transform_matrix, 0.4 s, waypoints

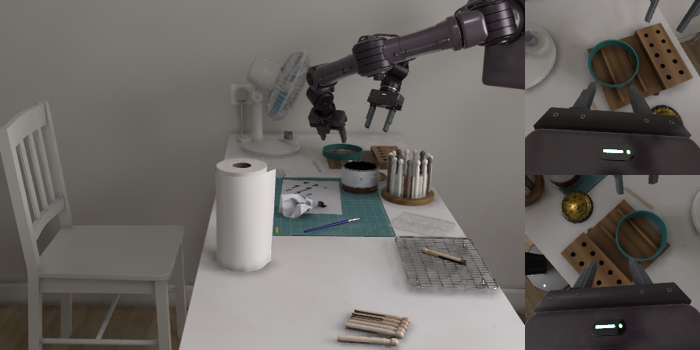R 544 -94 112, 3 51 -86, 100 -4 2, 60. L 611 72 96, 12 -63 -77, -98 -19 0, 60. Base. Camera -557 2003 687, 57 -76 -31, -80 -60 0
right matrix: 0.022 0.999 0.032 0.544 0.859 -0.035 0.511 -0.094 0.512 0.016 -0.859 0.112; gripper: 0.060
left matrix: 0.146 -0.982 0.123 0.611 -0.755 -0.191 -0.627 0.072 0.639 -0.001 -0.769 0.096; gripper: 0.060
base: 0.000 0.000 0.000

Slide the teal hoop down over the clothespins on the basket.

right matrix: 0.051 0.997 0.050 0.623 0.769 -0.071 0.635 -0.120 0.637 0.006 -0.771 0.095
left matrix: 0.146 -0.982 0.122 0.611 -0.755 -0.190 -0.627 0.072 0.639 -0.001 -0.769 0.095
